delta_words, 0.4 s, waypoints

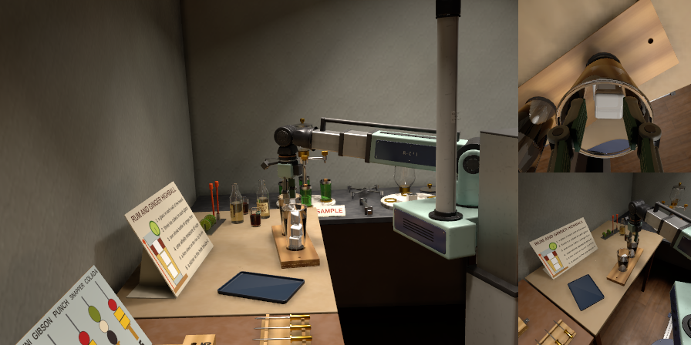R 82 461 1798, 0 100 0, 47 0 88, 37. Base. Camera 614, -1 20 98, 100 6 0

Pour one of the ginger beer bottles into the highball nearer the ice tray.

R up 17 tipaway 0 B500500500
